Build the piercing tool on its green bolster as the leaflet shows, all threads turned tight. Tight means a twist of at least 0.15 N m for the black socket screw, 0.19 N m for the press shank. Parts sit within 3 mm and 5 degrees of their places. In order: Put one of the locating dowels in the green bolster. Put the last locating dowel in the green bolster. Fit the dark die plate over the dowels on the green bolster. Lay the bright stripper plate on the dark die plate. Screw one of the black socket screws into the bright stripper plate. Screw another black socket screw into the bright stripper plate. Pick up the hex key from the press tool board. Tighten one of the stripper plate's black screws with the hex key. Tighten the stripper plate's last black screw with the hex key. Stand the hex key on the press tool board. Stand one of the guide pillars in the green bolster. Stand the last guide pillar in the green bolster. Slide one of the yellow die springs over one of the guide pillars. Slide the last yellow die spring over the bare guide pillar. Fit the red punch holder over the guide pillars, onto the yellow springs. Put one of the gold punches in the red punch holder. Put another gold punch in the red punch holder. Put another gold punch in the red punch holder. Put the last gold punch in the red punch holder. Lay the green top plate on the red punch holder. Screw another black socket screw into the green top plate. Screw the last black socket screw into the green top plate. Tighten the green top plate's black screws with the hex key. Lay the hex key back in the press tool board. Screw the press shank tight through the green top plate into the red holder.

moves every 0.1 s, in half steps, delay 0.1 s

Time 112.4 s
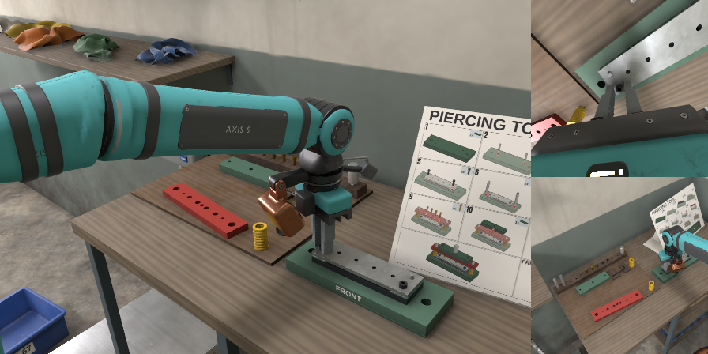C527 R516630433500600500546500411018

hold
hold
hold
R498498499500526500500
R498498499500570500500
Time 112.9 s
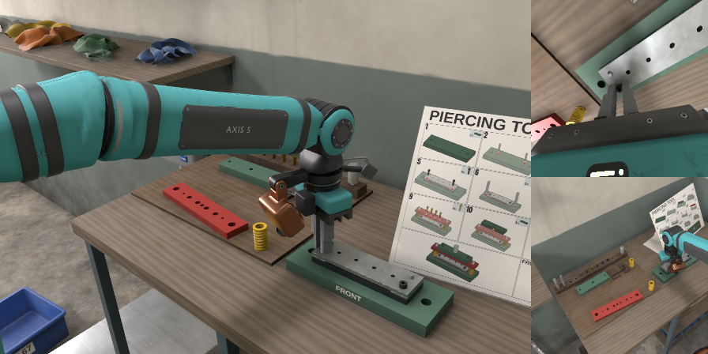C527 R516630433500600500543500410012

R498498499500610500500
R498498499500634500500
R498498500500640500500
R498498498500642500500
R498498499502642500500
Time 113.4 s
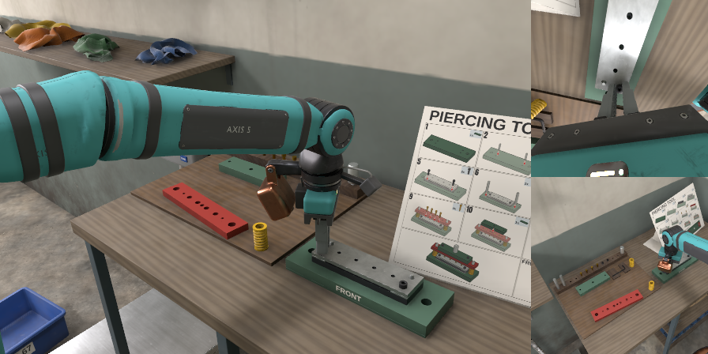C527 R516630433500600500456499410012

R497498499502644499500
R497498500502644499500
R498498499500644500500
R498498499500644500500
R498498499500644500500
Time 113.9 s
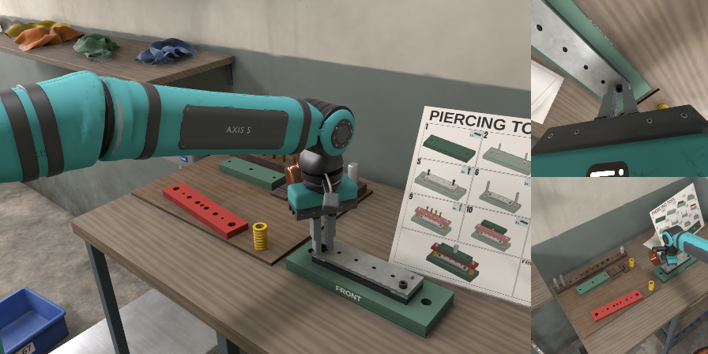C527 R516630433499600500400499493012

R498498500500642498500
R498498500500642498500
R500498500499642498500
R500498500500644500500
R499498499500644500500
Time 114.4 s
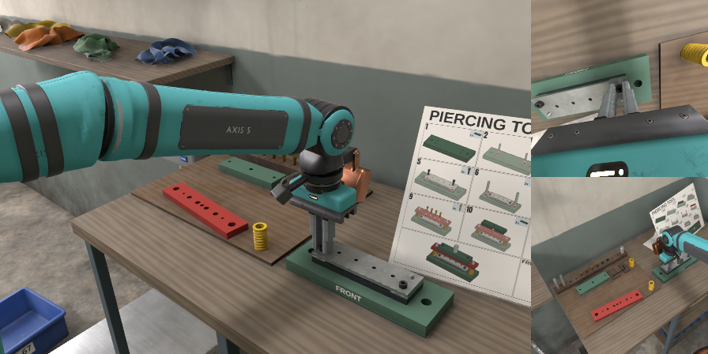C527 R516631433499600500443500582012

R498498499498644499500
R498498499498644499500
R500498500498644500500
R500498498500642500500
R500498498500642500500
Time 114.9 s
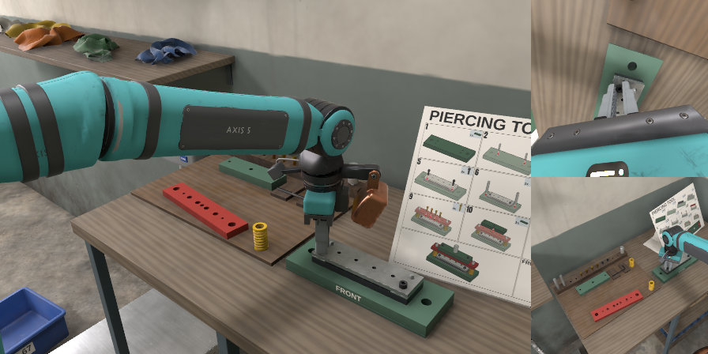C527 R516631433499600500543500590012

R499498498500642500500
R499498498497644500500
R498498499497644500500
R498498499500644500500
R499498498500644500500
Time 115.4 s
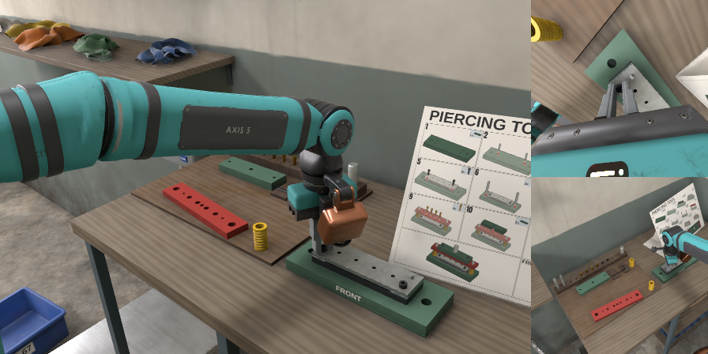C527 R516631433500600500600500509012

R498498498500644500500
R498498498500618500500
R497498499500574500500
hold
hold
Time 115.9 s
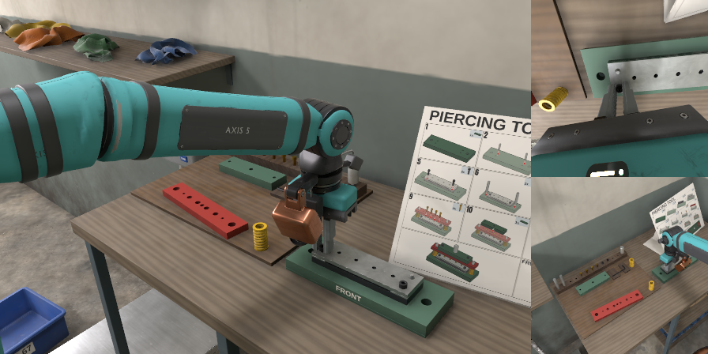C527 R516631433500600500580500440012

hold
hold
R499498498500500500510
R499498498500500500506
hold
hold
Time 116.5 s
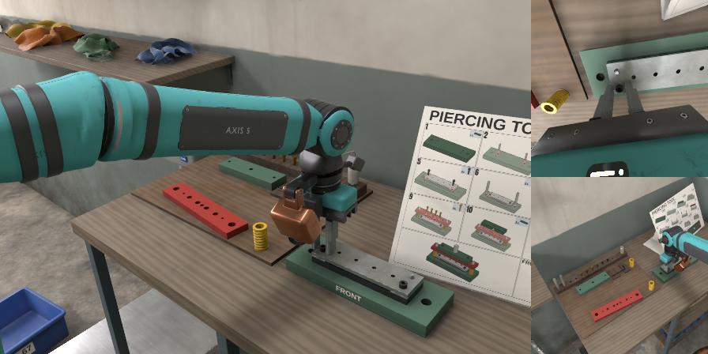C527 R516631433500600500579500439018

R497496500500492500500
R497496500500454500500
R497496500500410500500
R499498498500376500500
R497498499500362500500
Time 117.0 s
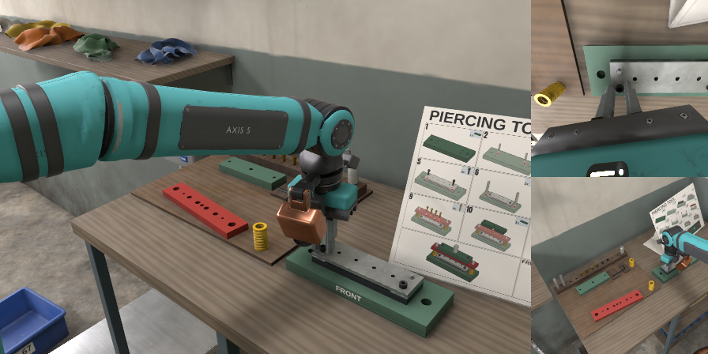C527 R516631433500600500594500466018

R498498499500358500500
R498498498500356500500
R498498498500356498500
R498496499501356498500
R498496499501356498500
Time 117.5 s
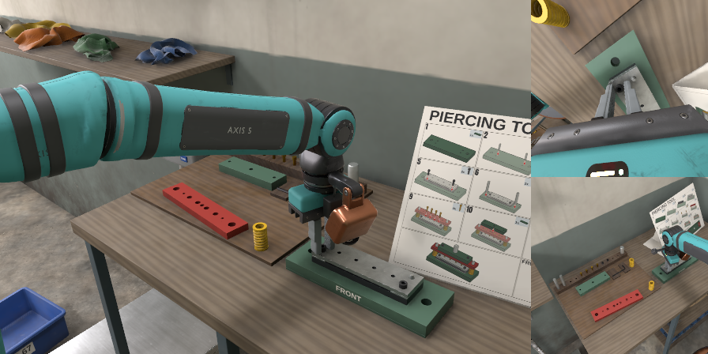C527 R516631433500600500577501563018

R497496500500356500500
R497498499500358500500
R497498499500358500500
R498498498500358500500
R498498498500356500500
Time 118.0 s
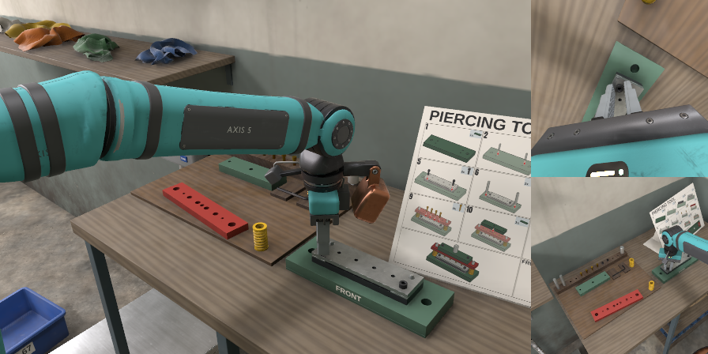C527 R516631433500600499484501599018

R498498499502356501500
R498496499502356501500
R498496499501356498500
R499496498502356499500
R497498499500358500500
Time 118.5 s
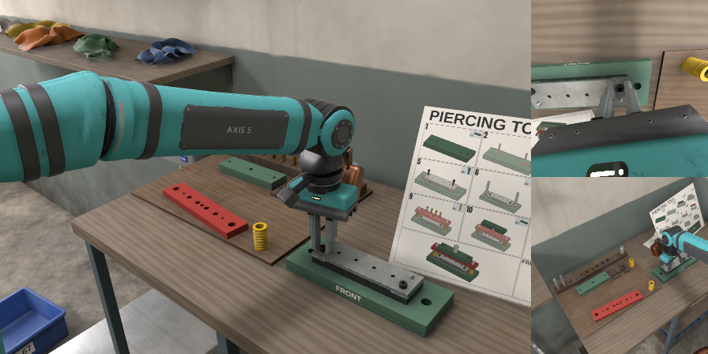C527 R516631433500600500407500536018

R498498499500358500500
R498498500500358500500
R498498500500356500500
R498498499500356500500
R498498499500356500500
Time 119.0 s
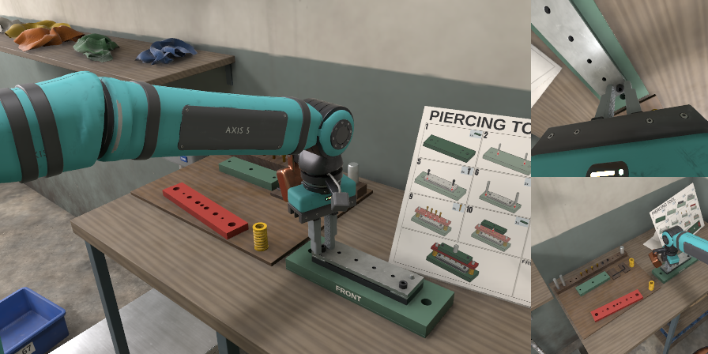C527 R516631433500600500422500438018

R499496499500358500500
R497496499500358500500
R497496499500356500500
R498498498500364500500
R498498498498402500500
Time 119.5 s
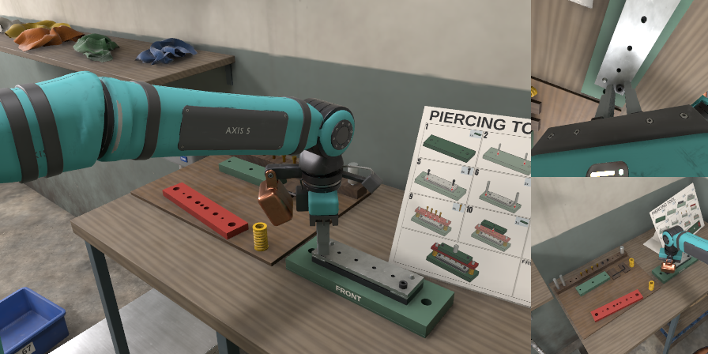C527 R516631433500600501515501401018

hold
hold
R498498499500496500482
hold
hold
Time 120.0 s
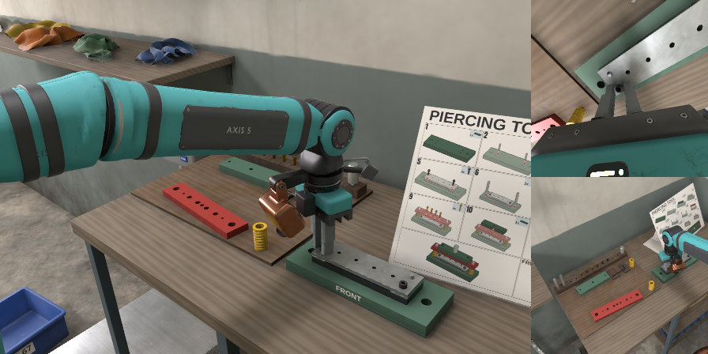C527 R516631433500600500546500411012

hold
R498498499501508498500
R498498499501546498500
R498498499500590500500
R498498499500624500500
R498498499500638500500
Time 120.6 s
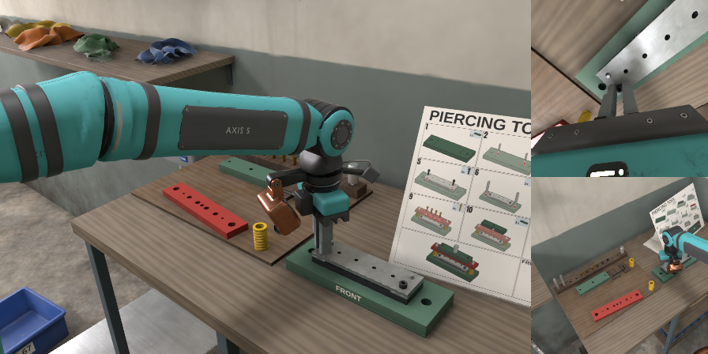C527 R516631433500600500516500401012

R498498500500642500500
R498498498500644500500
R497498499502644499500
R499498498502644499500
R499498499501642499500
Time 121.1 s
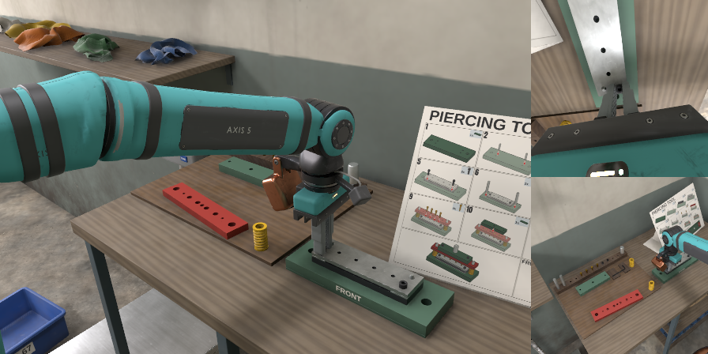C527 R516631433500600500423500436012

R498498499500642500500
R498498499500642500500
R498498500500644500500
R498498500500644498500
R498498500500644498500
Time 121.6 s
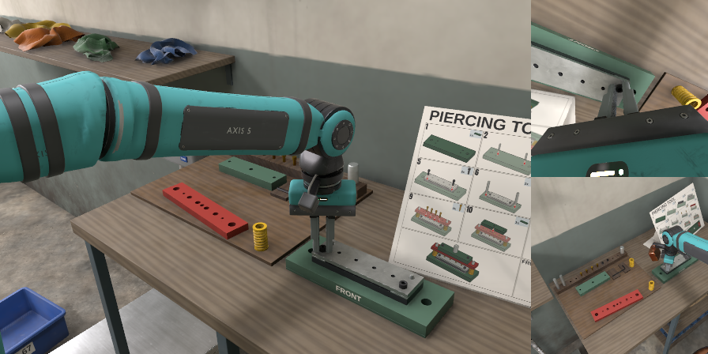C527 R516631433499600500406499534012

R499498498499644498500
R499498498500642500500
R498498499500642500500
R498498499500642500500
R498498499498644499500
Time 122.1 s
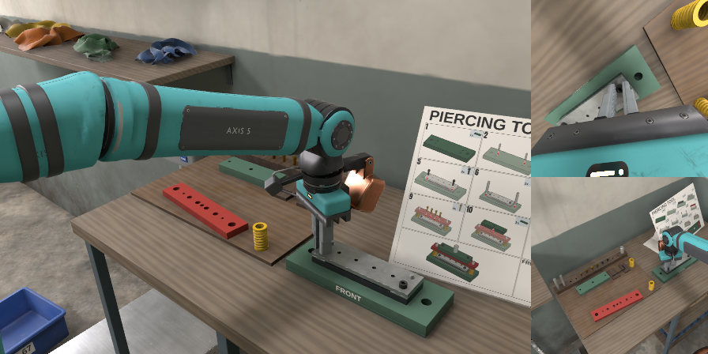C527 R516631433500600500481500598012

R498498500498644500500
R500498498500644500500
R499498498500644500500
R499498498500644500500
R499498499500642500500
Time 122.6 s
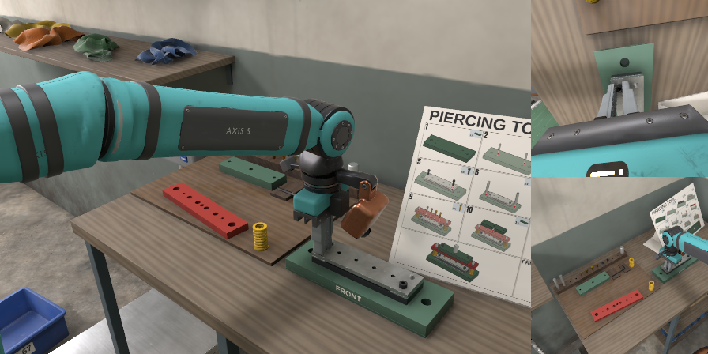C527 R516631433500600500576500565012

R498498499500642500500
R498498499499642502500
R498498498500644502500
R498498498500636500500
R498498498500598500500
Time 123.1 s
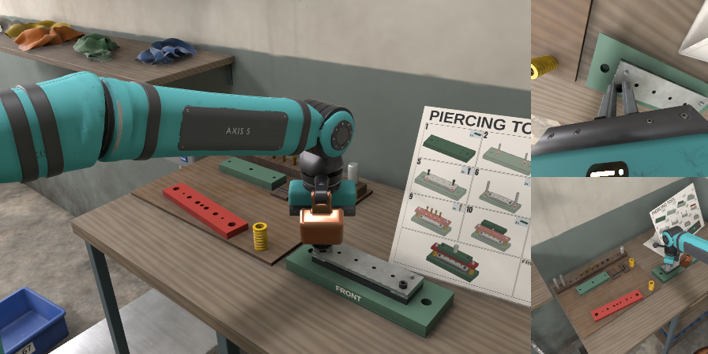C527 R516631433500600500595500468012

hold
hold
hold
R499498498500502500500
hold
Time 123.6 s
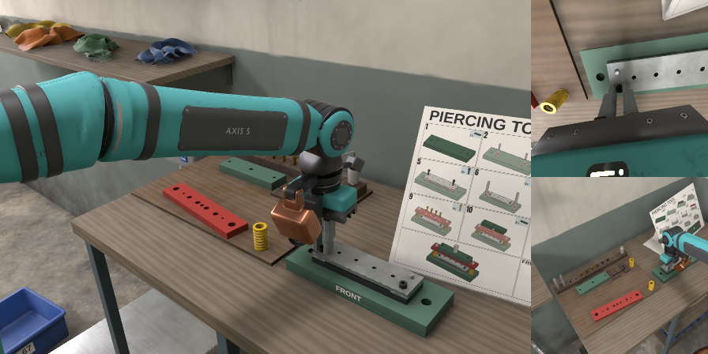C527 R516631433500600500580500439012

hold
hold
R499498498500500500510
R499498498500500500506
hold
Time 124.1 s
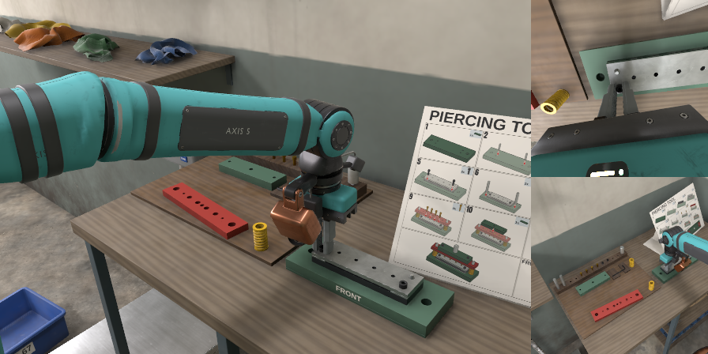C527 R516631433500600500579500439019

hold
R497496500500474500500
R497496500500430500500
R497496500500390500500
R497498499500368500500
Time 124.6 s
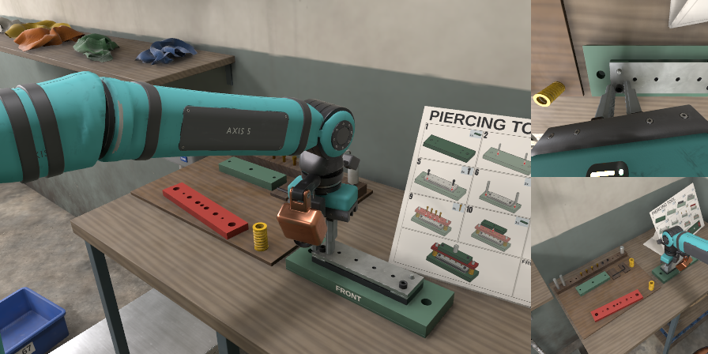C527 R516631433500600500594500466018

R497498499500360500500
R498498498500358500500
R498496498500356498500
R498496499501356498500
R498498499501356498500
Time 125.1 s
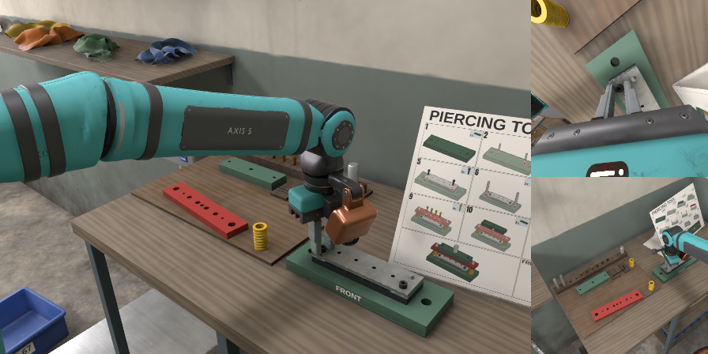C527 R516631433500600500577500563018

R497498500500356500500
R497498500500356500500
R497496499500358500500
R498496499502358499500
R498498498502358500500
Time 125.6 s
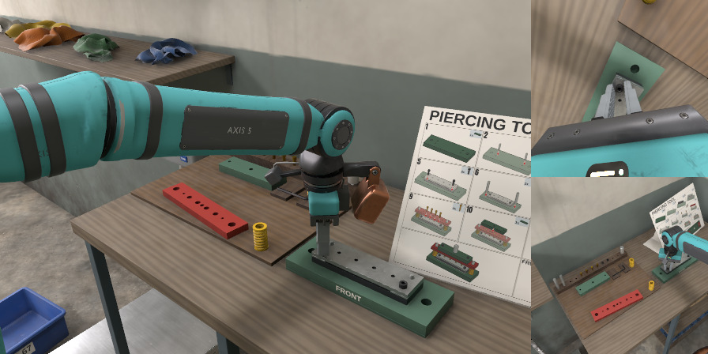C527 R516631433500600499484500599018

R498498498500356500500
R498498499500356500500
R498498499500356500500
R499498499501356499500
R499496498502358499500
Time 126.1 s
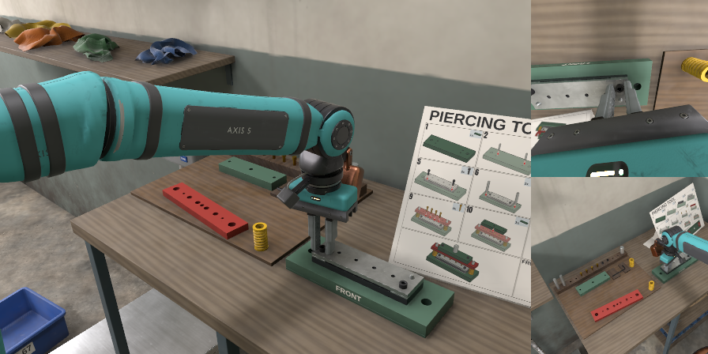C527 R516631433500600499407500536018

R497496499500358500500
R498496498500358500500
R498498500500356500500
R498498499500356500500
R498498499500356500500
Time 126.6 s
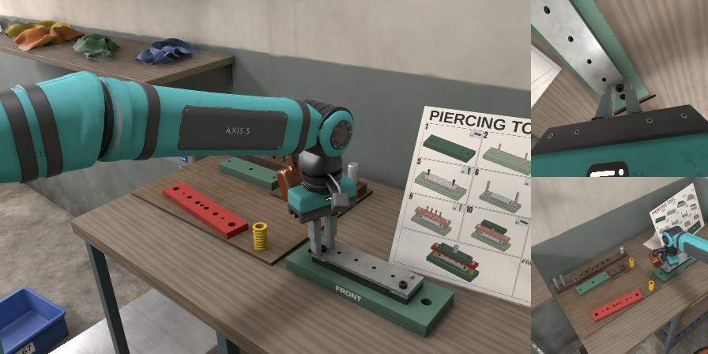C527 R516631433500600500422501438018

R498498499500356500500
R497498500500356500500
R497498499500358500500
R498498499498358501500
R498496498498382500500
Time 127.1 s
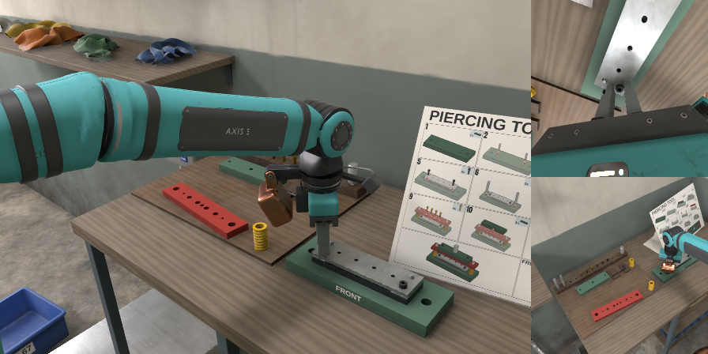C527 R516631433500600501514501401018

R498496500500426500500
R498496499500466500500
R498498499
R498498499500498500482
hold
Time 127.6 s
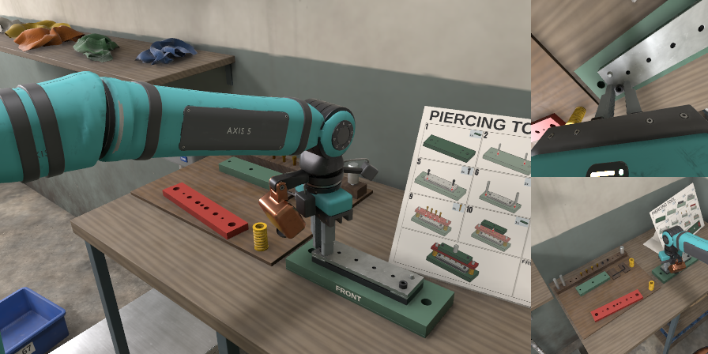C527 R516631433500600500546500411012

hold
hold
R498498499500526500500
R498498499500570500500
R498498499500610500500
R498498499500632500500
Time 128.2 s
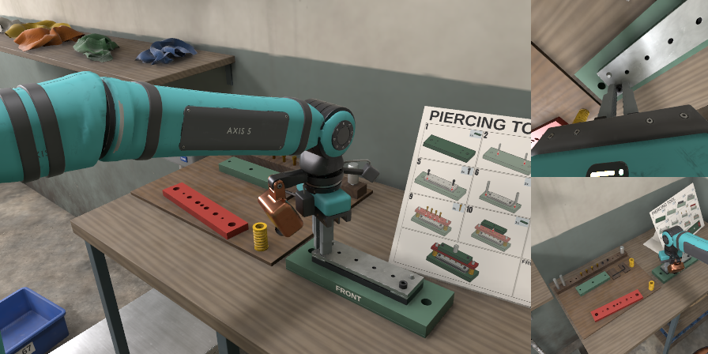C527 R516631433500600500525500403012

R498498500500640500500
R498498498500642500500
R498498499500644500500
R497498499499644498500
R497498500500644500500
